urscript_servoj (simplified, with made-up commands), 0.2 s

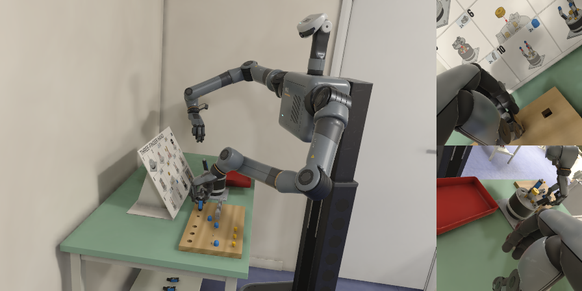R joints 57 93 -82 82 141 -76 -115, 428 -478 170, -1 0 -100, -18 98 0, 36, tips 17 20 123, 26 73 125, 6 73 124, -13 40 66. L joints 19 38 -61 111 3 -63 58, 479 47 64, 0 0 -100, -96 28 0, 12, tips 17 -31 123, 25 -60 125, 6 -60 124, -13 -40 61. Torso joints 760. Base. Camera 692 1313 679, -20 -94 -29, -98 18 8
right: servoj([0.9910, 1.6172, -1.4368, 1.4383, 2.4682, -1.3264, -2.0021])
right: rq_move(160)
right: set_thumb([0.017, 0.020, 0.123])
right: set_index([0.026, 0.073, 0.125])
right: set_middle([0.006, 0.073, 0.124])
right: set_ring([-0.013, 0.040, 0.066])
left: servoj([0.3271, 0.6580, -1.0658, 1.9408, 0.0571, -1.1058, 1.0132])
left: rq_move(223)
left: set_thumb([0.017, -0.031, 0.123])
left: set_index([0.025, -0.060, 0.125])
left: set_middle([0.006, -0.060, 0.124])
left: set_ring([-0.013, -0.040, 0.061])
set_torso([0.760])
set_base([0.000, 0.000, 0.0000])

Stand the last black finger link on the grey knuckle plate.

right: set_index([0.026, 0.072, 0.125])
right: set_middle([0.006, 0.072, 0.124])
left: servoj([0.3280, 0.6616, -1.0622, 1.9565, 0.0617, -1.1188, 1.0109])
left: rq_move(255)
left: set_thumb([0.019, -0.050, 0.117])
left: set_index([0.024, -0.048, 0.121])
left: set_middle([0.006, -0.051, 0.120])
left: set_ring([-0.013, -0.041, 0.058])
set_base([0.000, 0.000, -0.0003])
